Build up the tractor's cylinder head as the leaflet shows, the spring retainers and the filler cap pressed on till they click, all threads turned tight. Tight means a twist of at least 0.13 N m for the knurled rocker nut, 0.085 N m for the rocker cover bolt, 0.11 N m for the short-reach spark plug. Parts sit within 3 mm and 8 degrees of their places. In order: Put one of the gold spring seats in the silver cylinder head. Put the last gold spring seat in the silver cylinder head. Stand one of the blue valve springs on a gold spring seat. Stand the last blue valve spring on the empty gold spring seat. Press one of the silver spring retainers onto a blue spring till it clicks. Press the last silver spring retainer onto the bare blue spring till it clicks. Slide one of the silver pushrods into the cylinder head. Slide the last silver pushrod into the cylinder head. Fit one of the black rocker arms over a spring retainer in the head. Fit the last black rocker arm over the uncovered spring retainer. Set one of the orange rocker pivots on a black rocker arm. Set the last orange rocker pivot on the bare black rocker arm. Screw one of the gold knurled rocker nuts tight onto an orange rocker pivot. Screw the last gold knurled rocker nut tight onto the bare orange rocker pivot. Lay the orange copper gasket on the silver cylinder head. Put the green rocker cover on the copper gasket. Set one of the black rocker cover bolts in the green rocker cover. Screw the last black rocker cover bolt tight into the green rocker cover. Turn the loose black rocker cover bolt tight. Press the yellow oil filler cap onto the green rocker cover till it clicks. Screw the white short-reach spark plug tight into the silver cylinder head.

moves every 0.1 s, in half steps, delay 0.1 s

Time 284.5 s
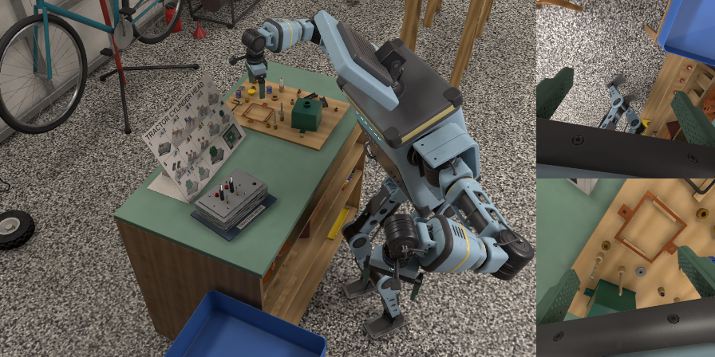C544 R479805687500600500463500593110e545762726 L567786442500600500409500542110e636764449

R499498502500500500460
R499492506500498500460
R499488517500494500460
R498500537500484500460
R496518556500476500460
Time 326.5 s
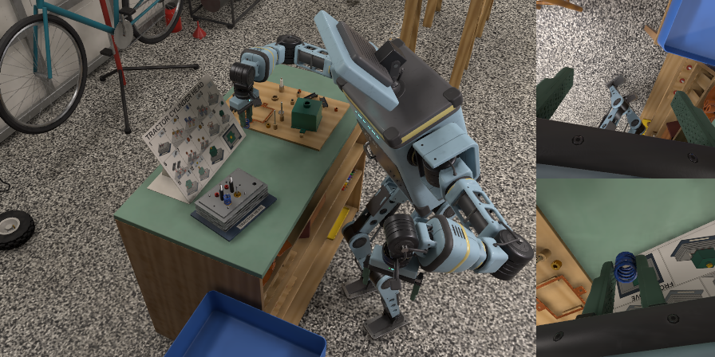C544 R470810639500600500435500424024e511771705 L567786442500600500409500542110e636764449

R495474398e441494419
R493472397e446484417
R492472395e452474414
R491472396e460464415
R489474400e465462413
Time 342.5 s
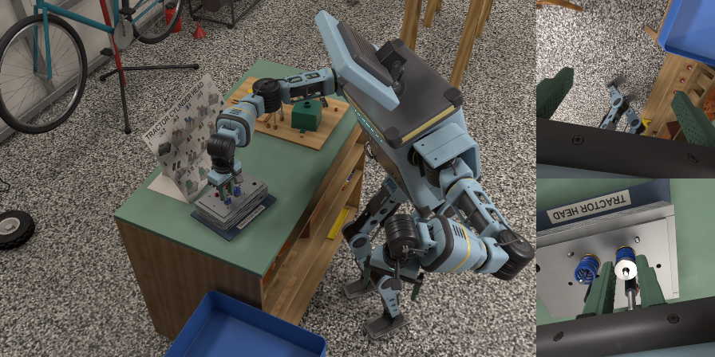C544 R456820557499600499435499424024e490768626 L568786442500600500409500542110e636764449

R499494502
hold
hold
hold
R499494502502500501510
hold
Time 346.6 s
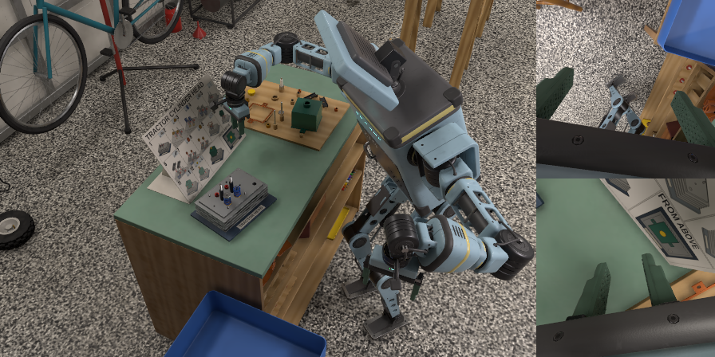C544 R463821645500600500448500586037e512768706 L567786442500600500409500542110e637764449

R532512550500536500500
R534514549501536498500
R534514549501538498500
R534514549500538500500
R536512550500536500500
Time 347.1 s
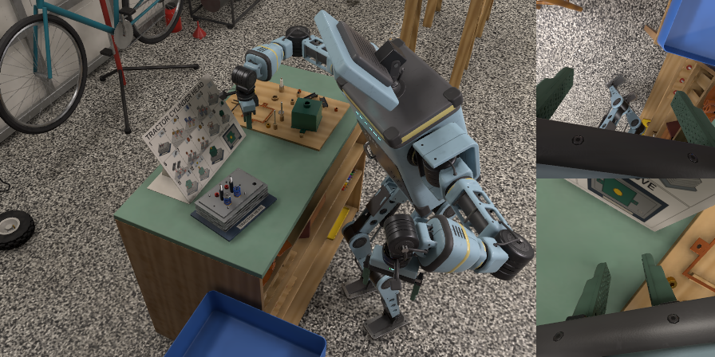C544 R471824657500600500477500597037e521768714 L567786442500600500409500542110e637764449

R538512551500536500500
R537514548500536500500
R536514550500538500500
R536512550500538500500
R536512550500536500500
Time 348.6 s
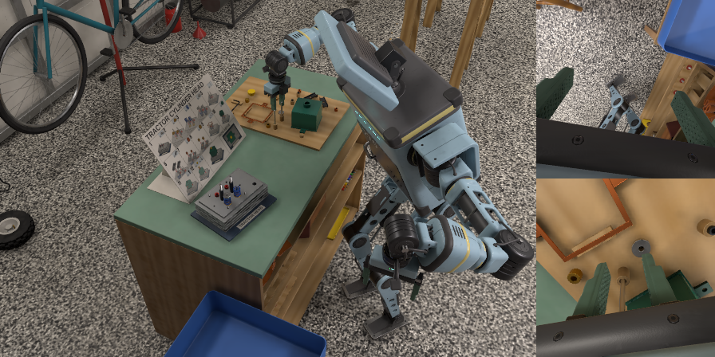C544 R501834697500600500571500570037e566760730 L567786442500600500409500542110e636764449

R512520517500512500500
R505522509e504506500
R501512503500502500500
hold
hold
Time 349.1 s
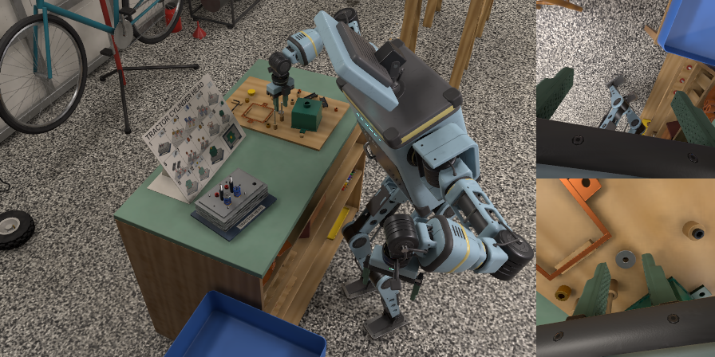C544 R503838700500600500577500564037e570760731 L567786442500600500409500542110e636764449

R500500500
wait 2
R500514500
R502526501
R499530502
R499526502
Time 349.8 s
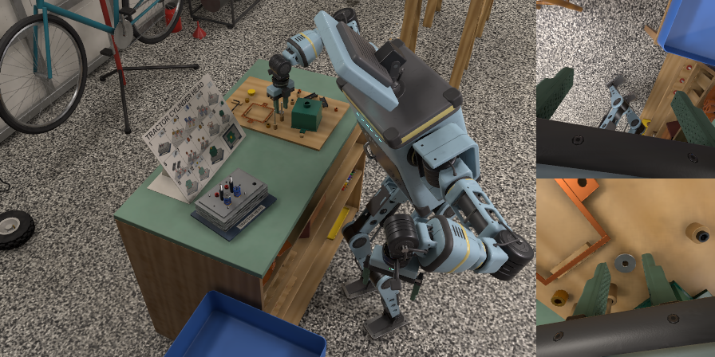C544 R503841700500600500577500564037e569760731 L567786442500600500409500542110e636764449

R500516500
hold
hold
R500500500500500500477
hold
hold
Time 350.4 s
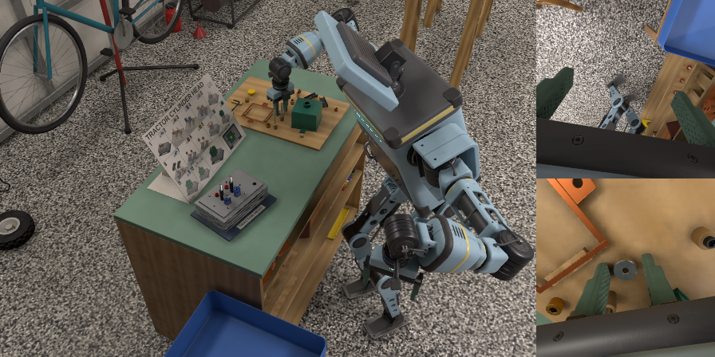C544 R503844700500600500577500564025e568760730 L567786442500600500409500542110e636764449

hold
hold
hold
R500478500
R500454500
R501428498e524500500
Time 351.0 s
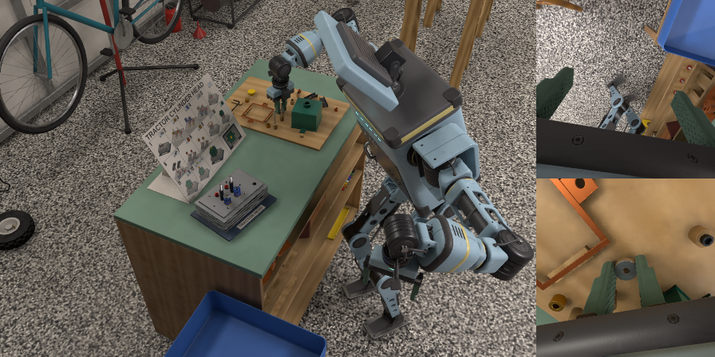C544 R503840700500600500577500564023e570759730 L567786442500600500409500542110e636764449

R501408498e524502500
R498398490e513500500
R494400480e496498500
R487410456501498498500e471504502
R481422436500496500500
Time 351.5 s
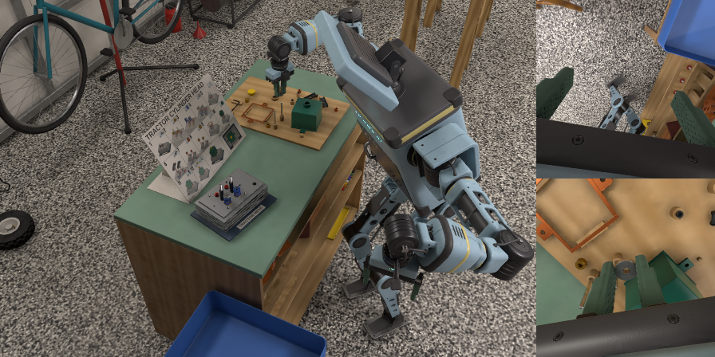C544 R502816697500600500577500564023e573759731 L567786442500600500409500542110e636764449

R475448417
R471466407500496500500
R470482400
R468492399498496499500
R469494397498496499500
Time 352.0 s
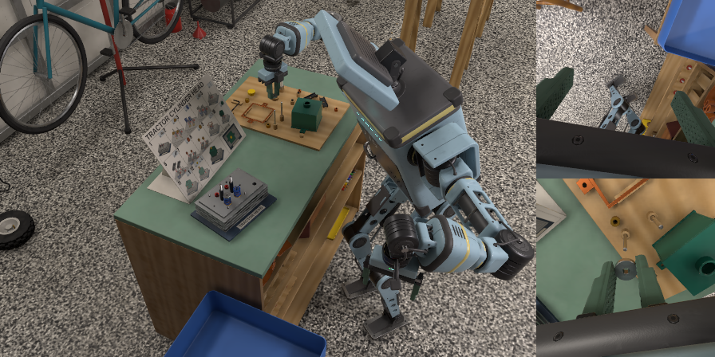C544 R494805671500600500574500567023e546762727 L567786442500600500409500542110e636764449

R470494398500496500500
R470496398500496500500
R468496399500496500500
R470494400500496500500
R470494398499496502500e413504426
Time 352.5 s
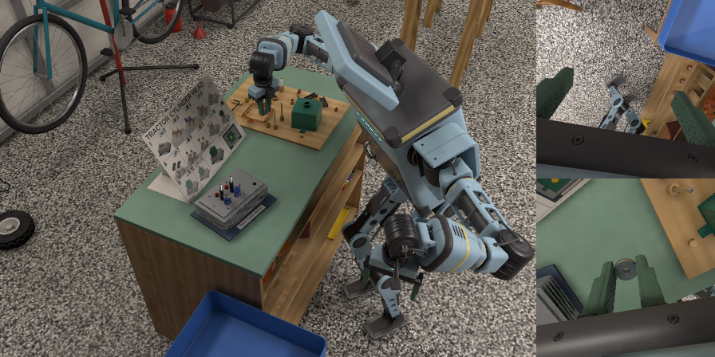C544 R486804643501600500572499569023e518766711 L567786442500600500409500542110e637764449

R470494398499496502500
R470494398500496500500
R470496398500496500500
R468496399499496502500
R468494399497496501500e450494408
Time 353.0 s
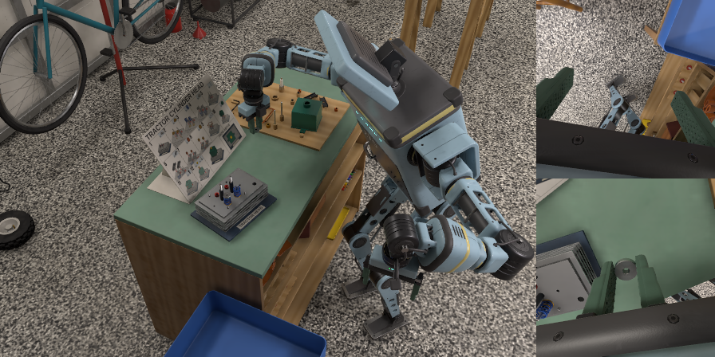C544 R479803619500600501570499572023e501767693 L567786442500600500409500542110e636764449

R472494399498496499500e458476410
R472494399500496500500e464474406
R470494400499496502500e471482402
R468494399499496502500
R470496400
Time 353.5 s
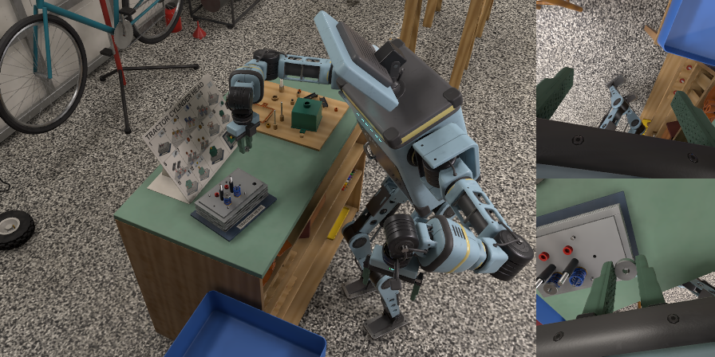C544 R470801591500600500567499574023e490763667 L567786442500600500409500542110e636764449

R471504402499496502500
R473516408
R478540430
R484560453500498500500
R490560478
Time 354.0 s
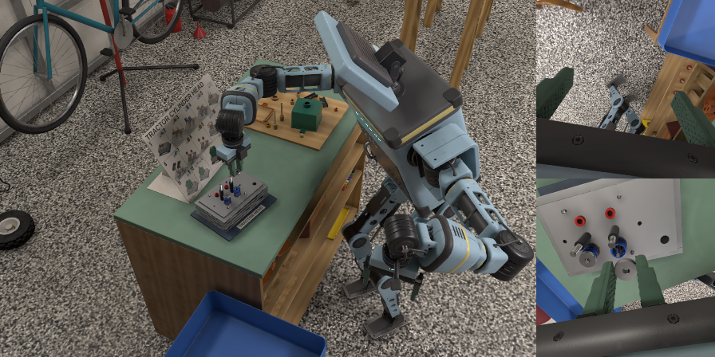C544 R464807568500600501565500576023e488763642 L567786441500600500409500542110e636764449

R497546492e502516496
R500524500497500501500
hold
hold
R500500500
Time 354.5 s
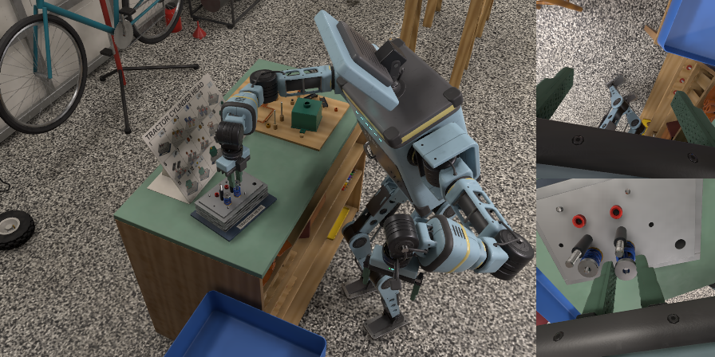C544 R463815566500600500565500576023e488767639 L567786442500600500409500542110e636764449

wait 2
R500504500
R501508498
R501512498
R500516500
R500518500
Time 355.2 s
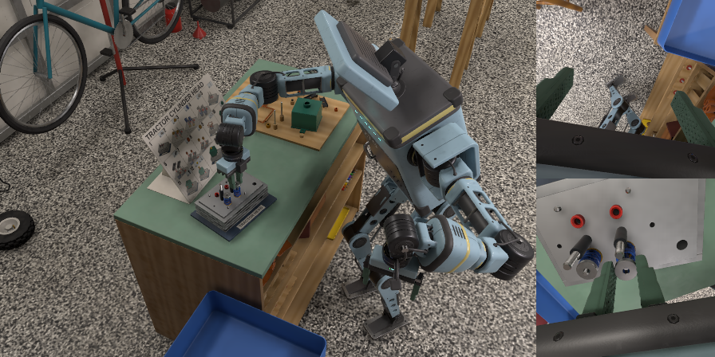C544 R463817566500600500565500576023e488769639 L567786442500600500409500542110e636764449

R500518500
R500510500
hold
hold
R500508500
R500516500
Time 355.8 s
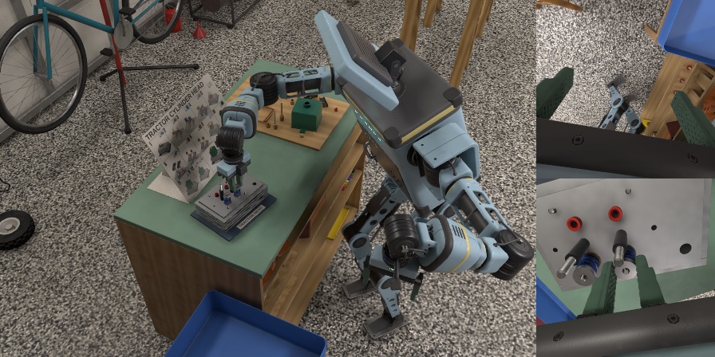C544 R463819566500600500565500576023e488770639 L567786442500600500409500542110e636764449

R500518500
R500524500
R500526500
hold
hold
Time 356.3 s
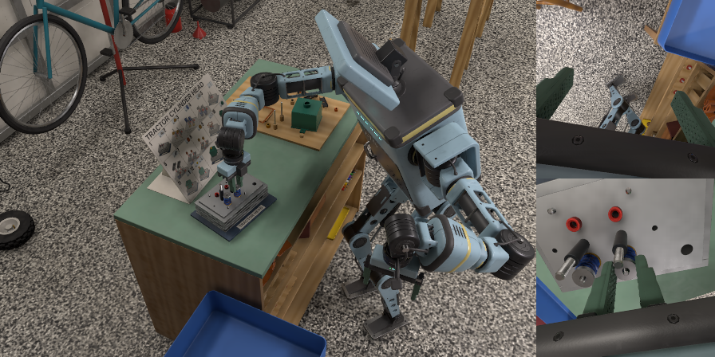C544 R463820566499600499565501576023e488771639 L568786442500600500409500542110e636764449

R499518502
R499510502
R499502502
R500496500
hold
R500496500
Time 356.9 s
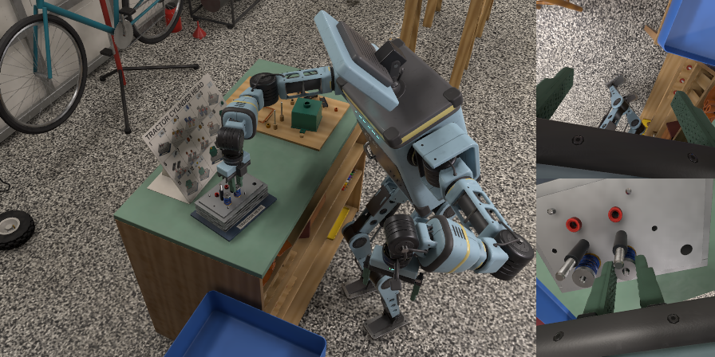C544 R463820566500600500565500576022e488770639 L567786442500600500409500542110e636764449

hold
hold
hold
R500494500
R500490500
R500498500
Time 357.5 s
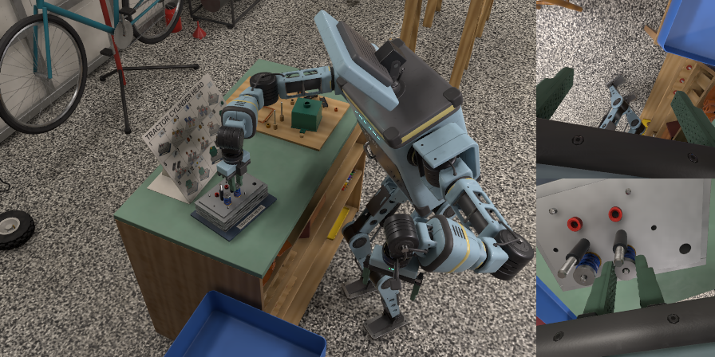C544 R463819566500600500565500576022e488770639 L567786442500600500409500542110e636764449

R500510500500500500510
R500512500500500500509
hold
hold
R502498501
R502490501
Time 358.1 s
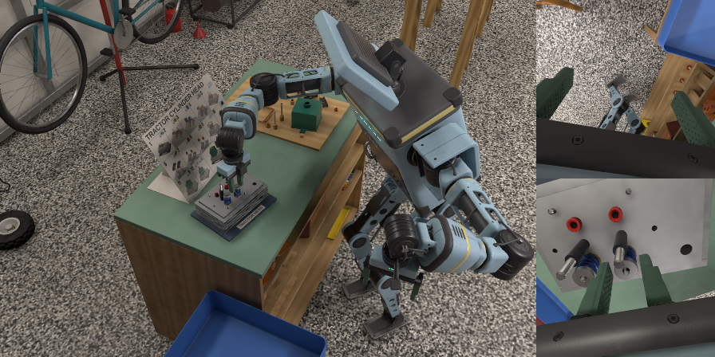C544 R463820566500600500565500576031e488771639 L567786442500600500409500542110e636764449

R500482500
R501486498
hold
R500500500
R499500502500500500478
